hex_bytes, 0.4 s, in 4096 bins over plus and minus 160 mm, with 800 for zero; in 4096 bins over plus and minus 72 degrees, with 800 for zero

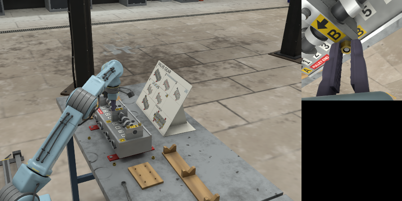R -170 739 1444, 0 100 -1, -7 -1 -100, 12. Base. Camera 922, 1 43 90, 100 -1 0

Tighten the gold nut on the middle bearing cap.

7E67EC7FF8057FB9CAFF4800800800
